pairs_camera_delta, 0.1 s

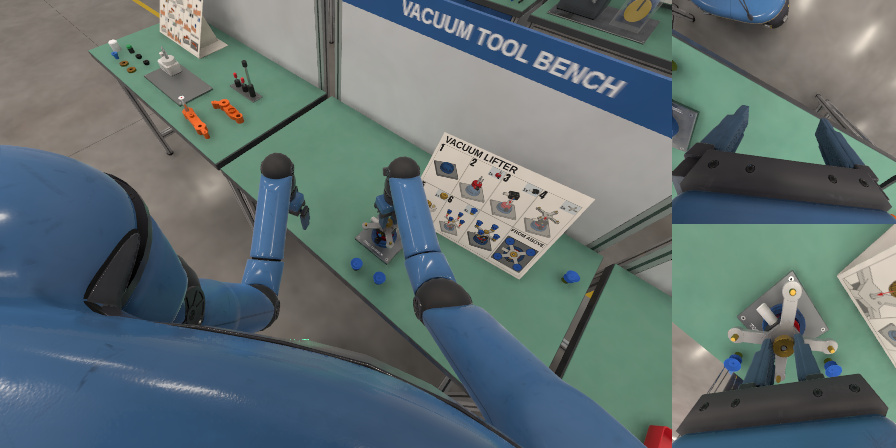R 161 -9 868, 0 52 86, 93 -30 18, 29. L -139 -17 863, 0 52 86, -92 -34 20, 94. Base. Camera 851, 0 -52 -86

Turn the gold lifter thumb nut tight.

R: position x=+0 y=+0 z=+0 rotation rx=+0.0 ry=-11.4 rz=-18.8 grip=+15 | L: position x=+0 y=+0 z=+0
